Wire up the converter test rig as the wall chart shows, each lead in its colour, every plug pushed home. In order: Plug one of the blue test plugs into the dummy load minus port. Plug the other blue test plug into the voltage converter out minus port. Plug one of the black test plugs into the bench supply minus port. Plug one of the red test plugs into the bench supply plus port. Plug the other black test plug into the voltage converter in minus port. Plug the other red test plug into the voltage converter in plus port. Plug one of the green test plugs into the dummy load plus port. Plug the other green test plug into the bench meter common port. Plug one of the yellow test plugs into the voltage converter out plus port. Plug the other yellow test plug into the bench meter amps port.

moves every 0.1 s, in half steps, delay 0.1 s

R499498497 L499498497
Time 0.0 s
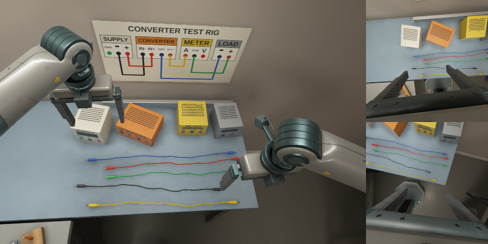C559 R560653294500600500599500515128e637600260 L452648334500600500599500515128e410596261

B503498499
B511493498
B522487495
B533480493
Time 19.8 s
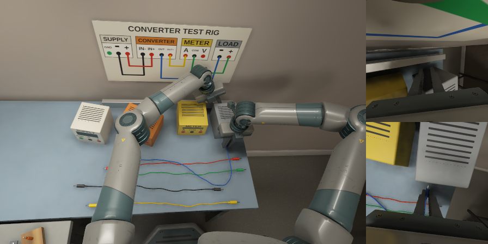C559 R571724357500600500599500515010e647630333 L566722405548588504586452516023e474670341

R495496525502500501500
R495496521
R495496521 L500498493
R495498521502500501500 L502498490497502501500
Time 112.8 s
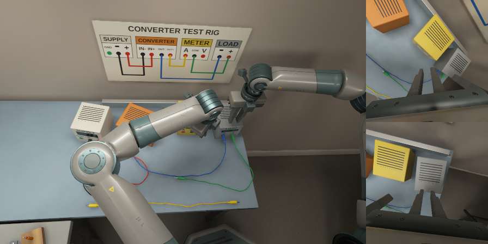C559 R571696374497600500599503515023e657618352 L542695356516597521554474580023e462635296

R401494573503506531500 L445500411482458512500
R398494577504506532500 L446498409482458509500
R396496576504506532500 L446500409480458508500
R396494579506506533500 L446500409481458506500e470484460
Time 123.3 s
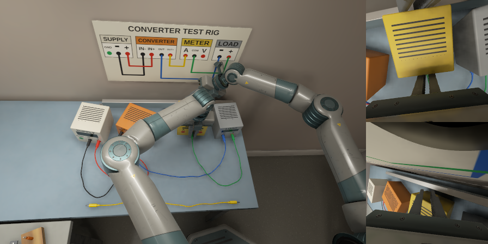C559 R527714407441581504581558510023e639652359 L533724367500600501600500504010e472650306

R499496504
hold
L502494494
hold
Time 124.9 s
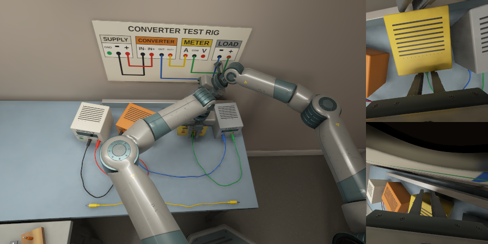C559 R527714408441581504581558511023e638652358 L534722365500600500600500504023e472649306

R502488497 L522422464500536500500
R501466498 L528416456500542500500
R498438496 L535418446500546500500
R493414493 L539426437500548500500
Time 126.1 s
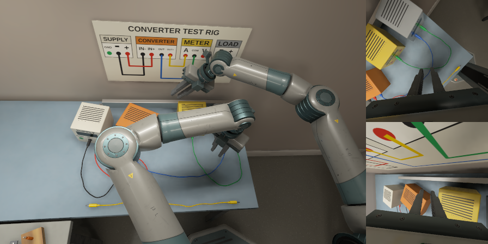C559 R508693398447584509584553491023e623636354 L554695334500600501575501434023e474632305

R419496451487536494500e398478458 L558500413499546502500
R439496462489528495500 L556500412497546501500
R459496474492518497500 L558506413497546501500
L556514415498546499500
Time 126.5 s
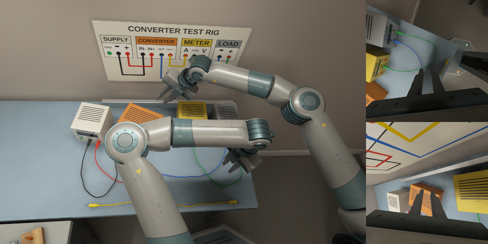C559 R495693390453587513582548471023e606631348 L564695319500600501554501416023e480631308

L556528419500546500500
L554540423500548500500
R502496497 L548554431500546500500
L541568438498546499500
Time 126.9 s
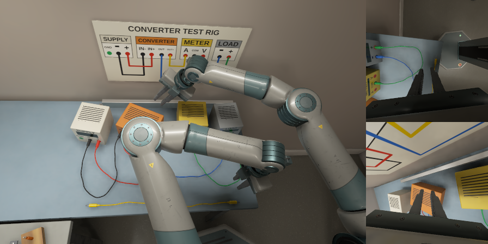C559 R493693390454588513582548468023e603631346 L573701306500600501529501404023e488633313

L531576451498540499500
L523580463498532499500
L517574475500520500500
L511564484
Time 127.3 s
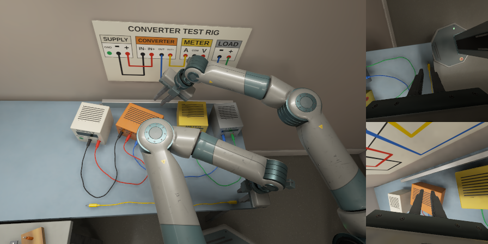C559 R493693389454588513582548468023e603631346 L578714298500600501507501400023e496642318

L508546488
L503526492
hold
hold
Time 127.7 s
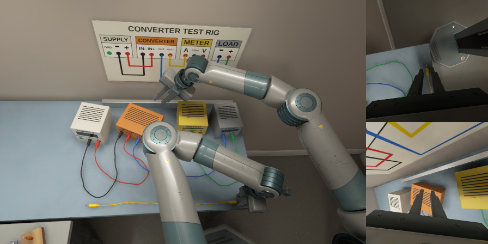C559 R493693389454588513582548468023e603631346 L579721296500600501504501400023e499649320

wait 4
L503500499
hold
hold
hold
L493510500
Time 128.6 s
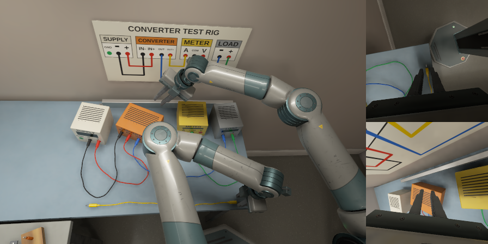C559 R493693389454588513582548468023e603631346 L579722296500600501504501400023e499650320

L486522500
L478540500
L478548500
L483548500499498502500
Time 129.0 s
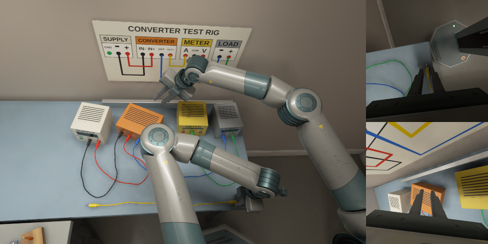C559 R493693389454588513582548468023e603631346 L577725296500600501504501400023e496652319

L491540499
L498524499
hold
hold
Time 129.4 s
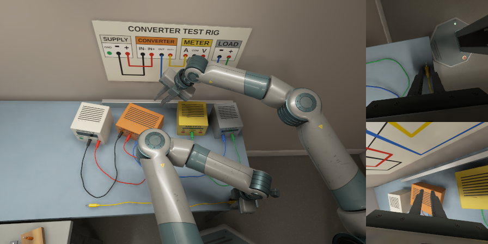C559 R493693389454588513582548468023e603631346 L575732297500600500505500400023e494658318

hold
L501500498500500500477
hold
hold
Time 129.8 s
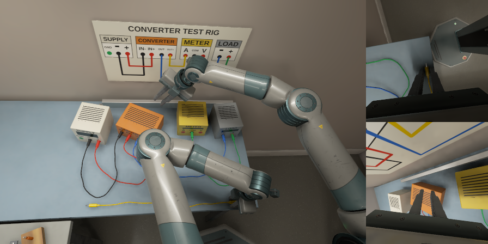C559 R493693389454588513582548468023e603631346 L575733297500600500505500400011e494658318

hold
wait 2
L494478501500498500500
L484456506500494500500
L466426513500484500500
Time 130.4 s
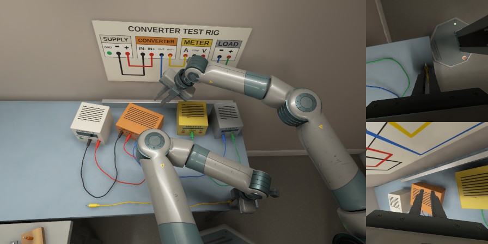C559 R493693389454588513582548468023e603631346 L574731297500600500505500400010e494658318

L450408519500472500500
L433402527500466500500
L418410533500462500500
L405426539500462500500
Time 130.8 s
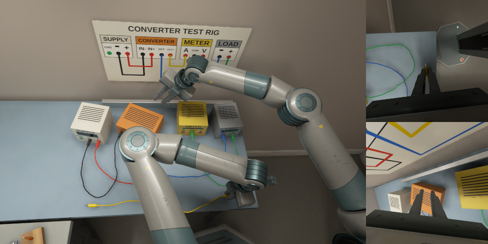C559 R493693389454588513582548468023e603631346 L565716301500600500521500402010e484647313

L394444544500462500500
L389464547499462502500
L384480551501462503500e399494413
L383490550501462503500e411500414
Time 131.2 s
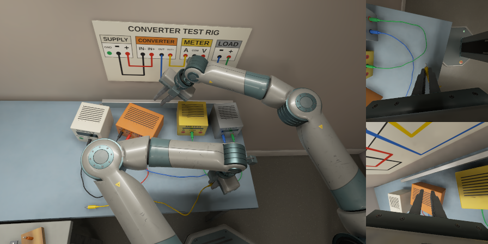C559 R493693389454588513582548468023e603631346 L547707308501600500542499409010e465640300

L380496551502462501500
L381498549502462501500
L381498552502464501500
L381498552501464503500
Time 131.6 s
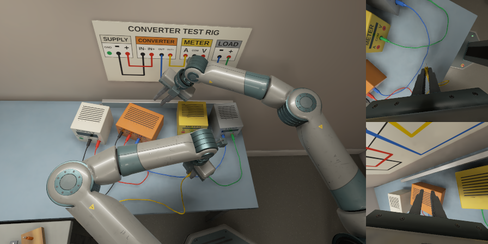C559 R493693389454588513582548468023e603631346 L526707317501600500562499421010e450641285

L381498552501462503500
L383498550501462503500
R503502499 L383500550502462501500
R505516506 L384506551502462501500e473510455
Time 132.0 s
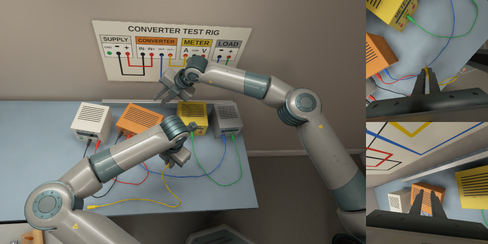C559 R493693389454588513582548468023e603631346 L506707326500600500578499437010e442643273

R508536510 L388516553502462501500e481512467
R506570509500502500500 L397536557501462503500e490516483
R505600503 L414556557501466503500
R502618497 L437568552502474501500
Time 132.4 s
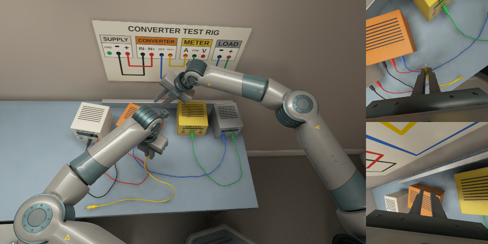C559 R494701391454588513582548468023e603634347 L486711335501600499590499456010e438645266

R502616494 L460568540502482501500
R501592491 L479560530
R501562488 L491548520
R500532490 L498530513
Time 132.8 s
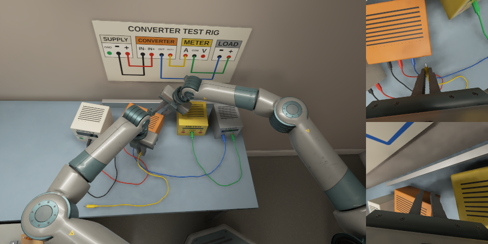C559 R493719390454588513582548467023e602645348 L479722342501600500594499466010e438651267

hold
hold
hold
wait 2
L504496498
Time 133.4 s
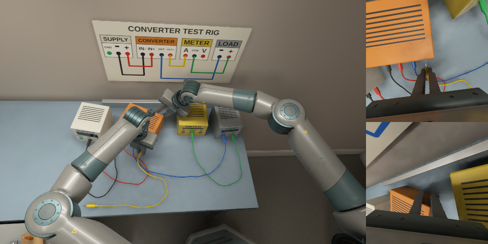C559 R493723390454588513582548467023e602648348 L479725344500600500594500465010e439653268

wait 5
R505498496 L506496509
R506498495 L510496517
L513496524
R503498495 L513498524
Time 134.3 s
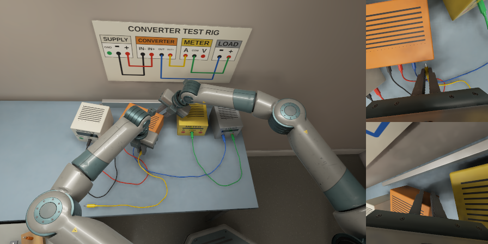C559 R493723389454588513582548468023e602648348 L479725345500600500594500465010e439653270

R502496494 L511496522
R500496493 L509496518502500501500
R498496489499498502500 L511496520503500499500
R494498484 L513494524506502499500
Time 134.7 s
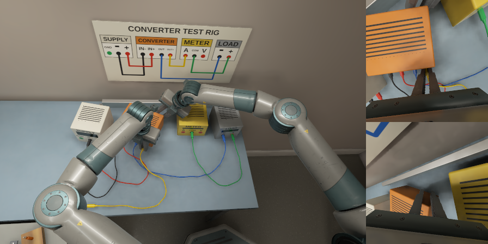C559 R493723389454588514582548468023e603647348 L481725349500600500594500466010e441653273

R490500476496496502500 L516494530508502498500
R487502469493496503500 L516492530509502497500
R487502466 L517492529
L514492522509500497500
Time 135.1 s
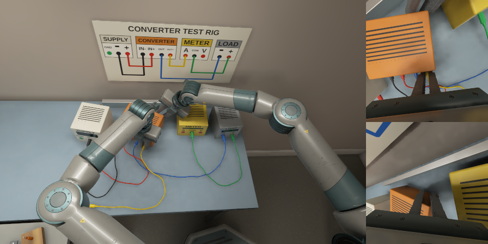C559 R493722389454588514582548468023e603647348 L482725351500600500594500465010e443653275

hold
R487500466
hold
hold
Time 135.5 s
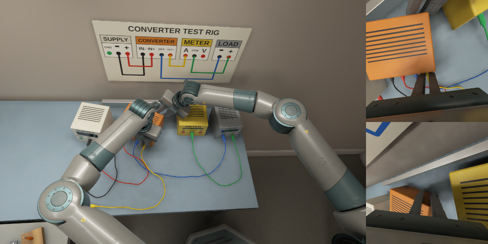C559 R493723389454588515582548469023e603647348 L482725351500600500594500465010e443653276

R486500464491496503500 L514492522
R485500463 L515492525
R483500461 L515492525512500496500
hold
R484500460
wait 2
R495498482492498504500 L508494510507500497500
R503498499493500503500 L503496499503500499500e503496502
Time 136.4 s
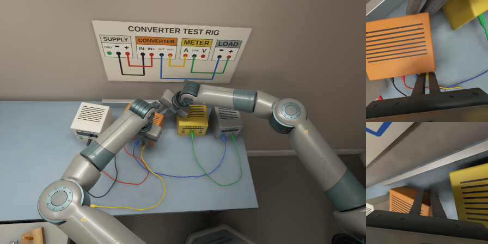C559 R493723390455588515582548469023e602647348 L482725352500600500594500465010e443653276

R505498503 L502496497500500500500
R507496505496500502500
hold
R506496499
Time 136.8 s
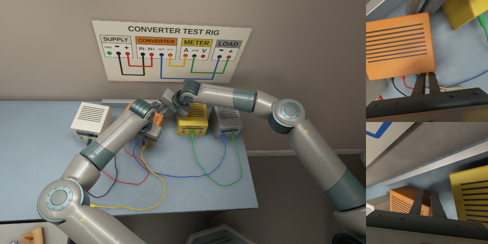C559 R494723390454588514582548468023e602647348 L482725352500600500594500466010e443652276

hold
hold
L501496496500500500513
hold
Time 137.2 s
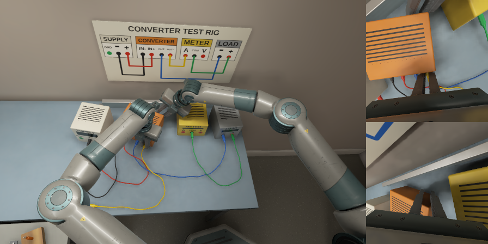C559 R494722390454588513582548468023e603648349 L482725352500600500594500466010e443652276

hold
hold
hold
hold
R504488498 L501490496500498500500
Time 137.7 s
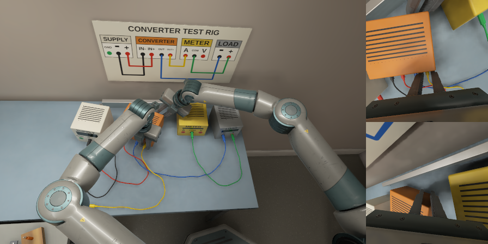C559 R494722390454588513582548468023e603648349 L481725351500600500594500466023e443652275

R509472501500498500500 L498472492500496500500
R515446506503492499500 L493452485500486500500
R522420510506484499500 L489436480500472500500
R531404514508476498500 L484430474500462500500
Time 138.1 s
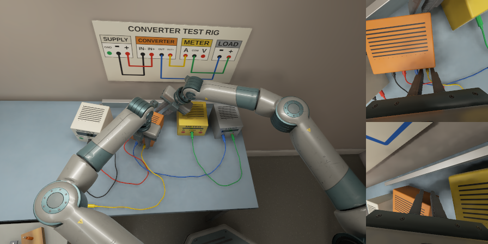C559 R495717391454588513583548470023e604646349 L481720350500600500595500470023e442651274

R541398521509472497500 L480428469500456500500
R554406530511470498500 L476430464500454500500
R566418541511470498500 L472434459500454500500e483468464
R577434546510470500500 L469438454499454502500
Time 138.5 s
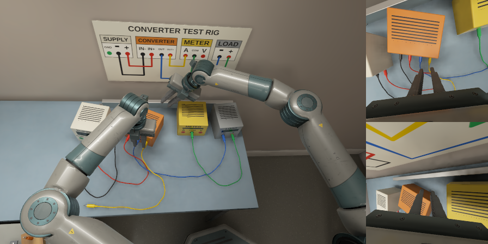C559 R502701395453588510587548487023e610638351 L477709345500600500600500495023e439646269

R584452551510472500500 L464444451499454502500
R579470547508474498500 L463452445500452500500
R564484537507480500500 L459460443500452500500
R542492524504486501500 L457468439500454500500
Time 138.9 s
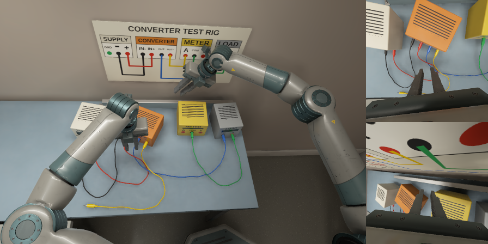C559 R515693404452587507588548504023e620636354 L470700336500600500597500523023e435642260

R522496510503494499500 L454474436498454499500
L453482434498454499500
L452488433500454500500
L452492433499454502500
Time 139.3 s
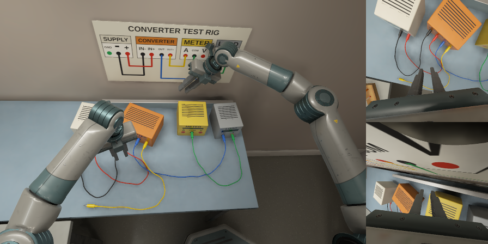C559 R519693406452587507587548509023e623637355 L462696326500600500587499549023e431641249

L453494434499454502500
L455498435499454502500
L452500435500454500500
L453502434500454500500
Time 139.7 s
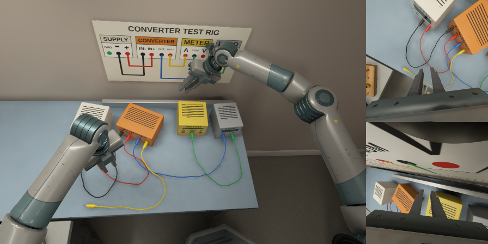C559 R519693406452587507588548509023e623637354 L454695315500600500571500571023e428643236

L453506434500452500500
L455512435500452500500
L456520438498454499500
L458530442498454499500
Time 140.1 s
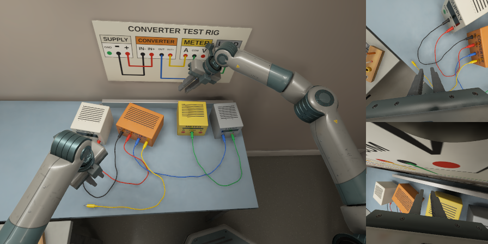C559 R519693406452587507588548509023e623637355 L445697303500600501548500588023e426645223

L460542445500454500500
L465552452499454502500
L471558458499454502500
L478564465500460500500
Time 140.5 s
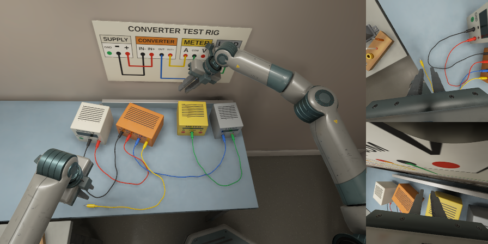C559 R519693406452587507588548509023e623637355 L438705294500600500522500597023e426649212

L483568471500468500500
L488568479500480500500
L491560484
L495546489
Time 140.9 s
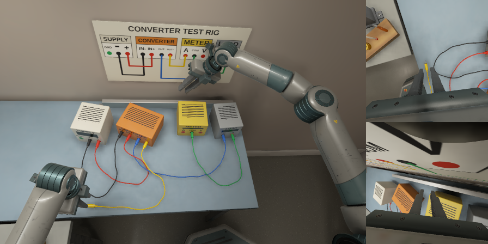C559 R519693406452587507588548509023e623637355 L435716290500600500504500600023e427652206

hold
hold
L503498499
hold
hold
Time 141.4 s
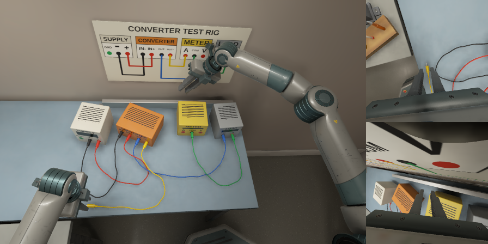C559 R519693406452587507588548509023e623637355 L435721289500600500504500600023e427653204

L507510500
L510522500
L516540499502498501500
L516548499
L511548498
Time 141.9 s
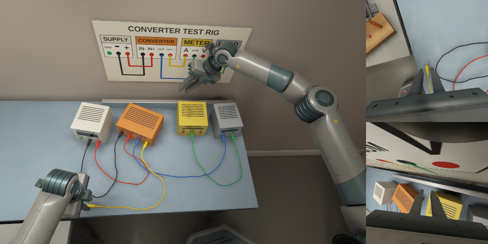C559 R519693406452587507588548509023e623637355 L436725289500600500504500600023e427654204

L508538498500500500500
L503522499
hold
hold
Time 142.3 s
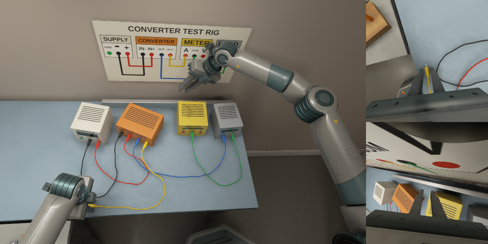C559 R519693406452587507588548509023e623637354 L437732289500600500503500600023e427655205

hold
L504496498500500500477
hold
hold
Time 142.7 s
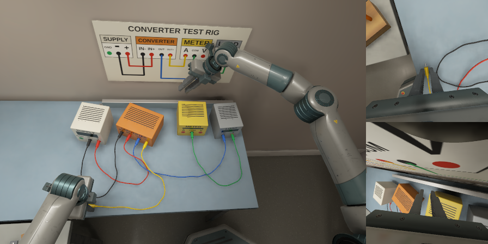C559 R519693406452587507588548509023e623637355 L437732289500600500503500600011e427655205

L501498498
hold
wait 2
L508478503500504500500
L516456509500508500500
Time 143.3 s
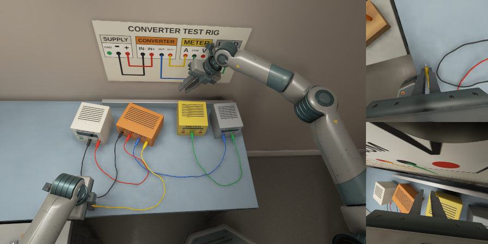C559 R519693406452587507588548509023e623637355 L437732289500600500503500600010e427655205

Re491506499 L530428521500520500500e498482528
Re492498497 L543412530500532500500
L558406540500540500500
L569410545500544500500
